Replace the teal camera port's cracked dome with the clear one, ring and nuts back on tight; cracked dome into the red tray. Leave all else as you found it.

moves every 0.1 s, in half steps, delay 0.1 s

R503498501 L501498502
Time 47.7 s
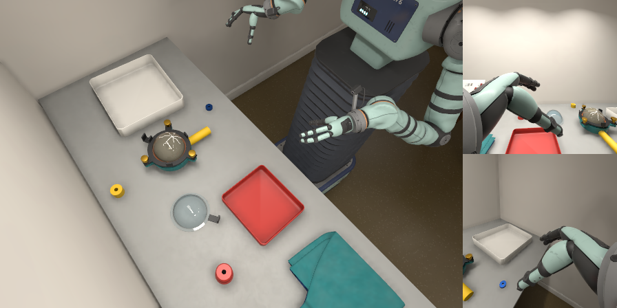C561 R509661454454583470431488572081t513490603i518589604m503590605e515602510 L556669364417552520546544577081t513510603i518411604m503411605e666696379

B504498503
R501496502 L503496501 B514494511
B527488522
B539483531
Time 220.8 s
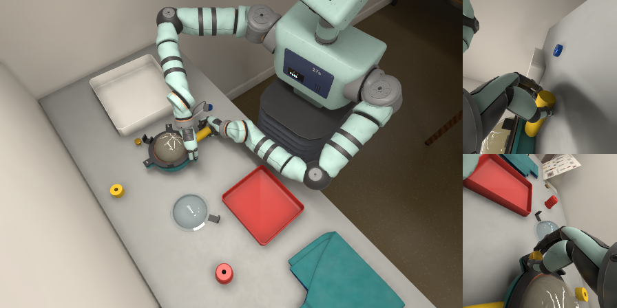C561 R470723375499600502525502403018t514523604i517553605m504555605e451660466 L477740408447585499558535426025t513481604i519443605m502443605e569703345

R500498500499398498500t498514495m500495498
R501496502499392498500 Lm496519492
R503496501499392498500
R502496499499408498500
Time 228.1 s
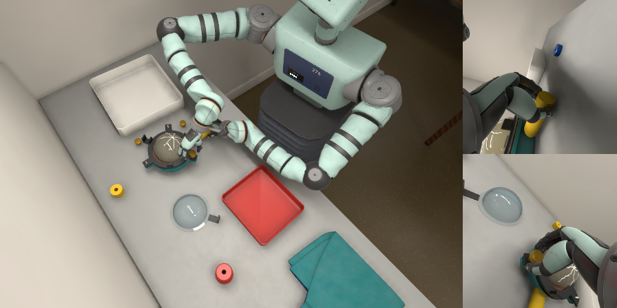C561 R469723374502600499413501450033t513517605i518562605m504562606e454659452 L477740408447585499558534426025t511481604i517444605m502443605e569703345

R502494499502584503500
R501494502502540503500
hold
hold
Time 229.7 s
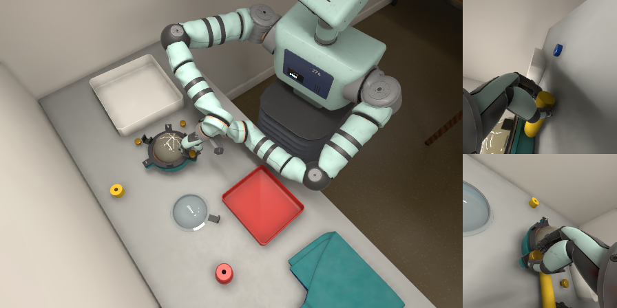C561 R468723374500600499400500497019t513524605i518555605m503556606e460653437 L477740408447585499558535426025t511481604i517444605m502443605e569703345

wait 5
R503496501500476500500
R504492502500432500500
R504492502500400500500i499493498m500494498
R502492503500390500500t501513496i499492498
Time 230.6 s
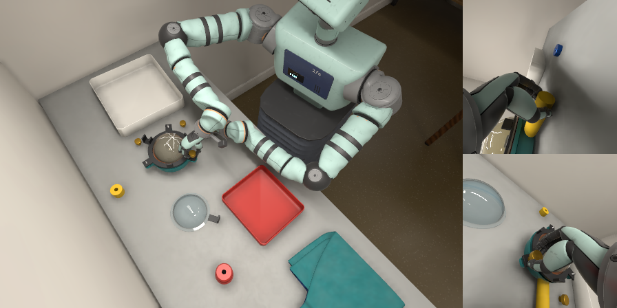C561 R469723374501600500407501464019t513524604i518555605m503556606e457656443 L477740408447585499558535426025t511481604i517444605m502443605e569703345

R502492503498390501500t501515495i499491497m500493497e476518592
R504494502497390499500t501516495i500490497
R504494502499392498500t500516495
R501494502499398498500t499515495
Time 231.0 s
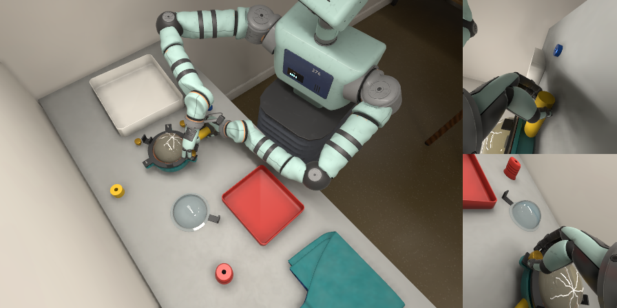C561 R469723374500600501464501407018t514524604i518554605m503555605e452660462 L477740408447585499558534426025t511481604i517444605m502443605e569703345

R500494500497402499500
R500492500497404499500e498534501
R500494500499402498500e500552483
R500494500499396498500
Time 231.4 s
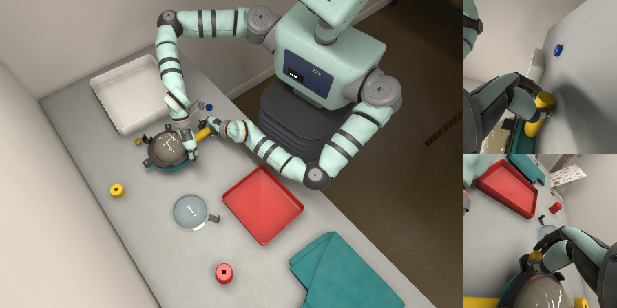C561 R469722375499600501537501407018t514524604i518554605m503555605e451663467 L477740408447585498558534426025t511481604i517444605m502443605e569703344

R502494499499392498500
R503494498499390498500
R502494499500396500500
R504490499500436500500
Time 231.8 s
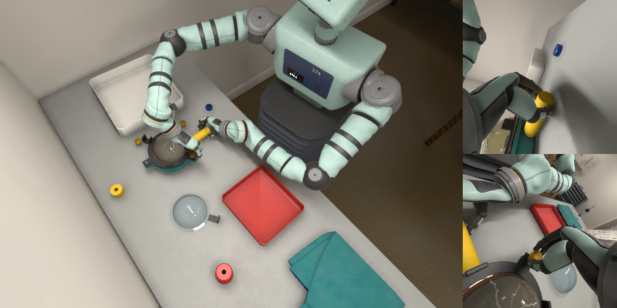C561 R468722375500600500593500463018t514524604i518554605m503555605e453672455 L477740408447585499558534426025t511481604i517444605m502443605e569703344

R504488499500478500500
R503488501
R504490502t499510497i499495498m501494498
hold
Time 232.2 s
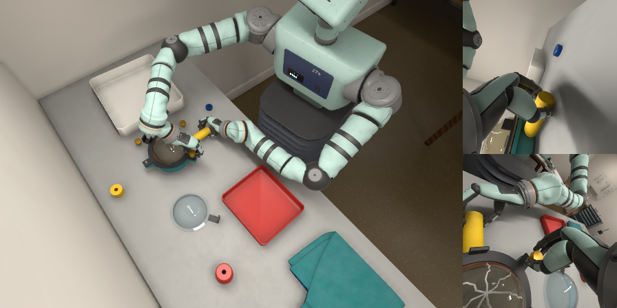C561 R468721374500600499598500481018t513524604i518554605m503556605e455672448 L477740408447585499558534426025t511481604i517444605m502443605e569703345

hold
Ri499495499
hold
hold
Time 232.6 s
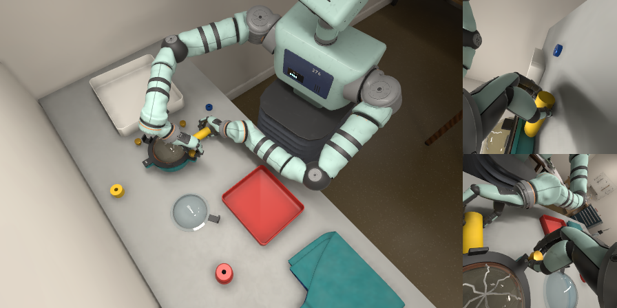C561 R469720374500600499598500481019t512524604i518554605m503556605e455672448 L477740408447585499558535426025t511481604i517444605m502443605e569703345

R503470501500520500500
R496444501500546500500
R463440503500570500500t500512497i500494498e485460552
R431450506502588499500t500514496i500493498e487460562
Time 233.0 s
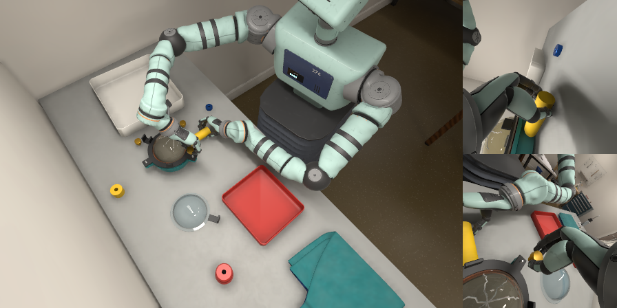C561 R467713374500600500591500458019t512524604i518554605m503556605e453669452 L477740408447585499558535426025t511481604i517444605m502443605e569703345

R405470507500594500500t500515496i499492498m501493498e491472557
R391488507500592500500t501516495i499492497e496482547 Li500537477m502523488
R386496508500590500500e497484531
R386498508499588503500
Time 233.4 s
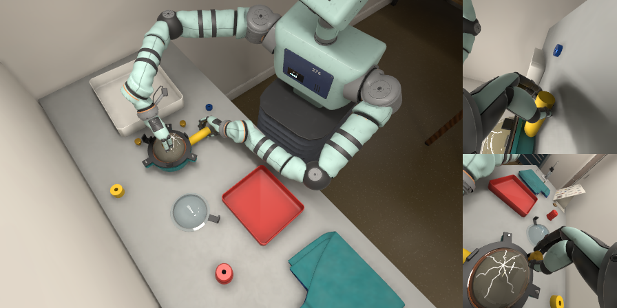C561 R445708376501600501543500410018t512524604i518554605m503556606e451662465 L477740408447585499558535426025t511481604i517444605m504443605e569703345

R386498508499588503500 Lm500521490
R389504508499588503500
R401530507499588503500 Lm498520491
R417558506499584503500 Lm496518492
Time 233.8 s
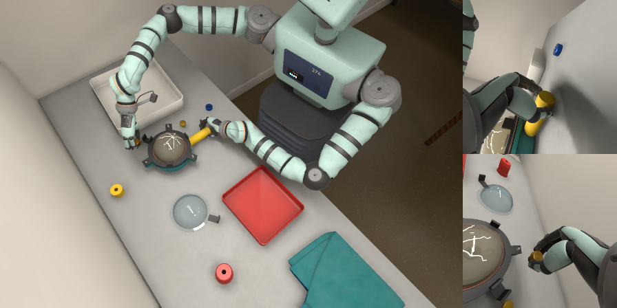C561 R420710377501600500477501403018t512524604i518554605m503556606e451658468 L477740408447585499558535426025t512481604i518444605m509443605e569703345

R450586505501566504500e502518467
R482600502501548504500e501528463 Lm498521491
R498588501501534502500e503532469
R501568502501524502500 Lt509448464m500522490
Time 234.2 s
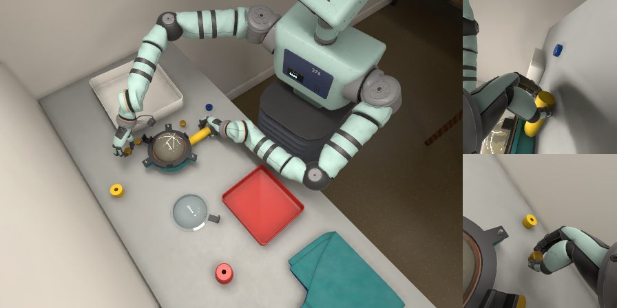C561 R410729378501600500437501423018t512524604i518554605m503556606e452661463 L477740408447585499558535426025t511481604i517444605m503443605e569703345

R503546501499514503500 Li501537478m502523488
R504526499499508503500
R504512502501504502500t502511497i499495499m500494498 Lm496519491
R504504502501502502500 Lm498521491
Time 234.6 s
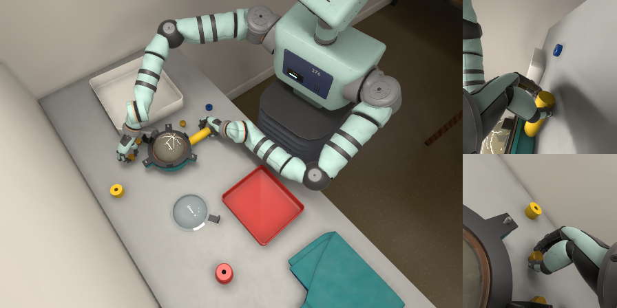C561 R410739378500600500429500429018t512524604i518554605m503556606e452666459 L477740408447585499558535426025t512481604i517444605m505443605e569703344

Lm499521490
Lm501522489
R503498501 Lm503524488
hold
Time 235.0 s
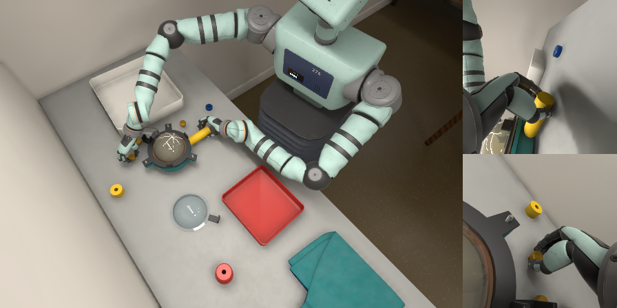C561 R410739378500600500429500430019t513524604i517554605m503556606e452667459 L477740409447585499557534425025t510481604i516444605m499443605e569703344

Rt500508498i500495499m501495498
Rt500503500i500498500m500498500 Lm500521490
Rt500499500i500501500m500501500
Rt500499500i500502500m500502500
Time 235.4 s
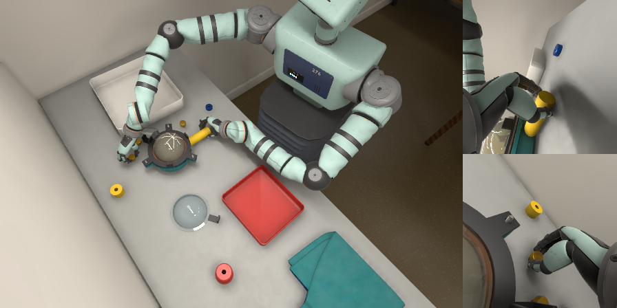C561 R410739378500600501429500430020t513523605i518554605m503556606e452667459 L477740408447585499558534426025t512481604i517444605m508443605e569703344

Rt500499500i500503500m500503500 Lm496519491
Rt500498500i500503500m500503500
Rt500495500i500506500m500506500
Rt500494500i500506500 Lt509447463m497521490
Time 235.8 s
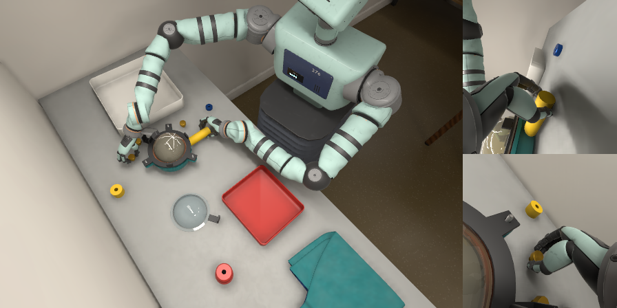C561 R410740378500600501429500430025t513521605i518557605m503559606e452667459 L477740408447585499558535426025t512481604i517444605m507443605e569703345

Rt500495500i500505500
hold
Lm502523489
hold
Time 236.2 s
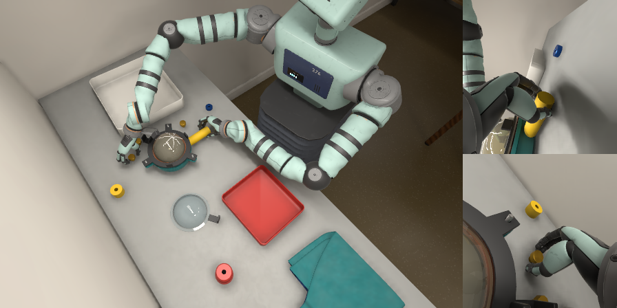C561 R410739378500600501429500430035t513516605i518563605m503564606e452667459 L477740409447585499557534426025t511481604i516444605m501443605e569703344

hold
Lm498521490
hold
hold
hold
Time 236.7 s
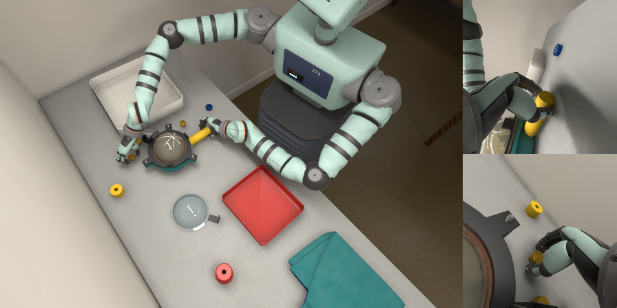C561 R410740378500600501429500430035t513516605i518563605m503564606e452667459 L477740408447585499558534426025t512481604i517444605m508443605e569703344

R504472502 Lt506456476i500530485m497516493
R504442502 Lt502483496i500511497m499506498
R506416501 Lt500501500i500499500m501500500
R504400499 Lt500501500i500499500m501499500
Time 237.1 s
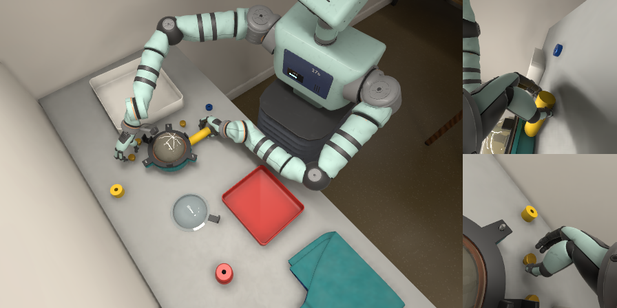C561 R410732378500600500429500430035t513516605i518563605m503564606e452664460 L477740408447585499558534426027t512483604i517443605m506442605e569703344

R504398499 Lt500501500i500498500m501498500
R504406499e504458499 L504492499t500501500i500498500m501498500
R503428501 L510470500499500496500t501504499i500494500m501495500
R503452501 L516444501500500490500t501508499i500489500m499490500
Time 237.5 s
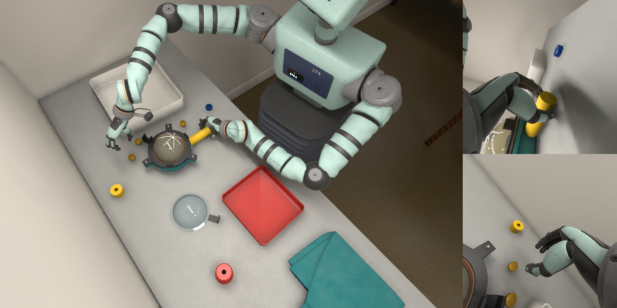C561 R410711378500600500429500430036t513516605i518563605m503564606e452654463 L478739408448585499558534426033t512486605i518441605m508440606e569703344

R503476501 L516416499501500484500t501509500i500488500m499489500
L518398490501496480500t500505501i500493500m497493500
L530410462503482483500i500497500
R503496501 L545432431508468490500t500499500m497500499
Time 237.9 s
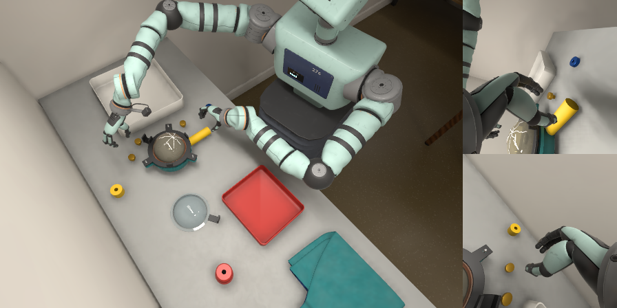C561 R410707378500600500429500430036t513516605i518563605m503564606e453651464 L481721406458591498564528428051t513494605i518430605m506429606e565687339

L551456409508460497500
L553476401507456503500
L552484399508454504500
L551486397506452505500
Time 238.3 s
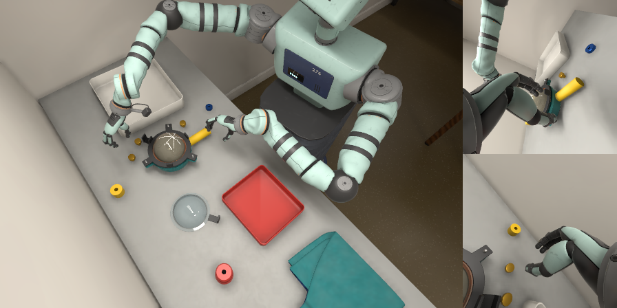C561 R410707378500600501429500430036t513516605i518563605m503564606e453651464 L492713386461592491582531452050t513492604i518430606m503429605e579685329

L552486396506452505500
L554486398507454507500
L554486398507454510500
L554486398505452511500e579506487
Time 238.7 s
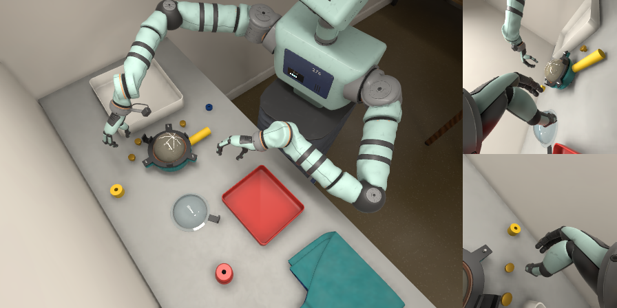C561 R410707378500600501429500430036t513516605i518563605m503564606e453651464 L502710364460590483592537485050t513492604i518430606m503429605e597688322

L552486396505452511500
L552486396506454513500
L554486398506454513500
L554486398507454514500
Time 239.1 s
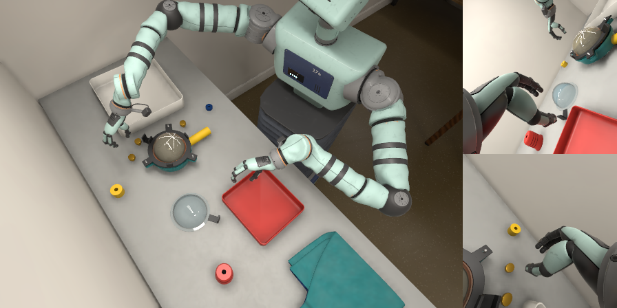C561 R410707378500600501429500430036t513516605i518563605m503564606e453651464 L513707341460588474587545519050t513492604i518430606m503429605e614689320

L554486398506456515500e561498507
L552486399506456515500e553496507
L543488417505462514500e539500507
L533492439502472511500e525502505
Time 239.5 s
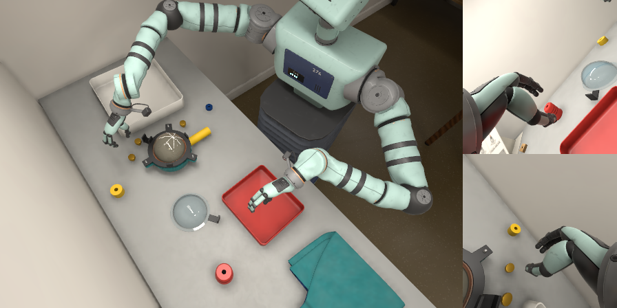C561 R410707378500600501429500430036t513516605i518563605m503564606e453651464 L523704321460585467573552544050t513492604i518430606m503429605e628688321

L522494458500482507500
L514496474501488504500
L508496487
L505496494499496503500
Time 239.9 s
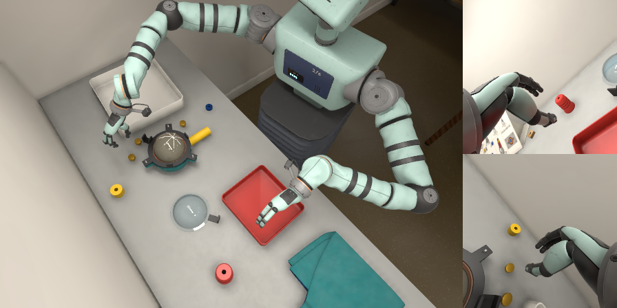C561 R410707378500600501429500430036t513516605i518563605m503564606e453652464 L528703310460584463562555556050t513492604i518430606m503429605e633688322

hold
hold
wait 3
L499498503
hold
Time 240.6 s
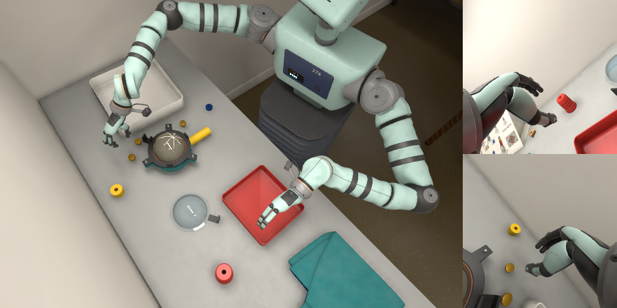C561 R410707378500600501429500430036t513516605i518563605m503564606e453652464 L528703310459583462561555557050t513492604i518430606m503429605e633688322

hold
hold
B497501500
B487502500
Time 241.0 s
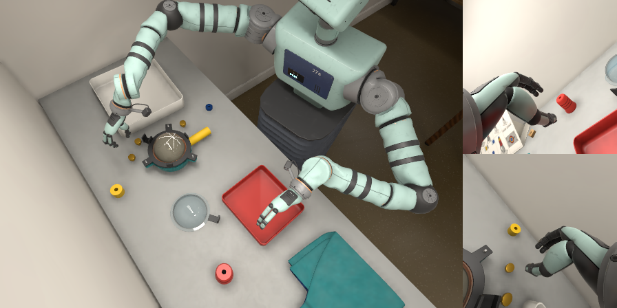C561 R410707378500600501429500430036t513516605i518563605m503564606e453652464 L528704310459583462561555557050t513492604i518430606m503429605e633689322

L505494504500500500500 B473504500
B459507501
B450509501
B444509500
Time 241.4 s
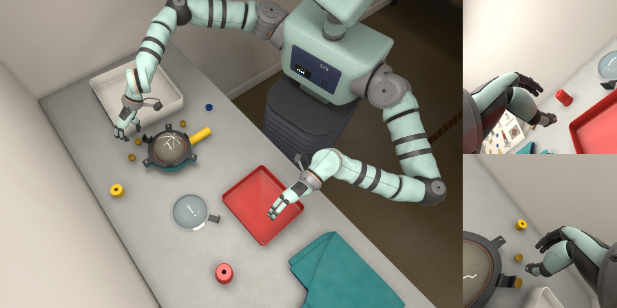C561 R418708384500600501429501430036t513516605i518563605m503564606e461651471 L536704316460584463561555557050t513492604i518430606m503429605e642688329

B442510500
B445510501
B452508501
B462506500
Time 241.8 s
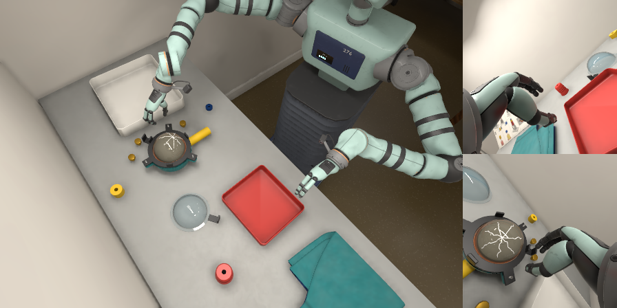C561 R442707402500600500429500430036t513516605i518563605m503564606e481652486 L559703334460583462561555557050t513492604i518430606m503429605e661688345

B474504500
B488502500
hold
hold
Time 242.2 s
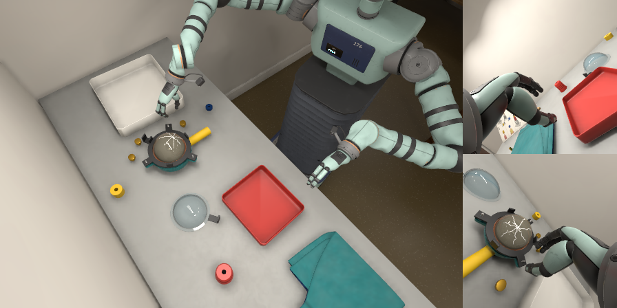C561 R449707408500600500429500430036t513516605i518563605m503564606e490652493 L567703340459583462561555557050t513492604i518430606m503429605e670689352

hold
hold
hold
hold
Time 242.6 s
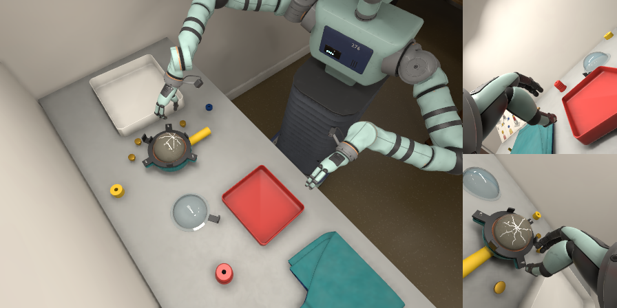C561 R448707407500600501429500430036t513516605i518563605m503564606e490652493 L566703340460583462561555557050t513492604i518430606m503429605e671688352

hold
hold
hold
R506498484496504505500t500504500i500498500m500497500
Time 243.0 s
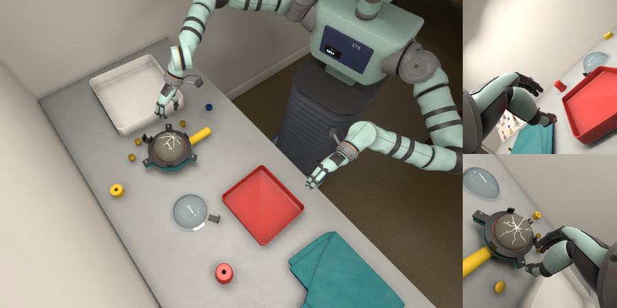C561 R448708407500600501429500430036t513516605i518563605m503564606e490652493 L566704339460583462561555557050t513492604i518430606m503429605e671688352

R510500462493506507500t500507500i500492500m500494500
R517504433491508508500i500490500
R526506417492508510500t500505500i500495500m500494500
R551512451491508511500t500505500i500496500m500494500
